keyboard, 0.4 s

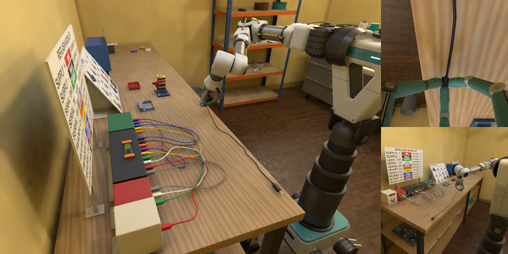R 74 517 1067, -19 87 46, -96 -26 9, 6, tips 0 -10 199, 9 7 199, -5 3 197. Base. Camera 567, 0 53 85, 100 0 0

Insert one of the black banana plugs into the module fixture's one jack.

> a16 r30 s82 i2 q15 j1 x6 index 0 -2 0
